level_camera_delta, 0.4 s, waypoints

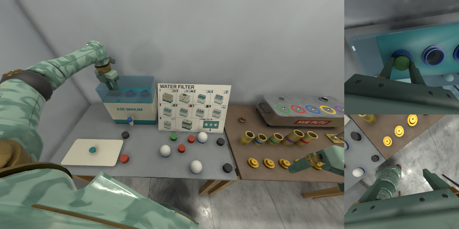R 421 367 85, 0 100 0, 91 0 -41, 110. L -340 404 558, 1 100 1, 92 0 -38, 40. Base. Head 24 48. Camera 638, 0 74 67, 100 0 0

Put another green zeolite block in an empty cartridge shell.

R500500500 L500500500500500500517 B500500500
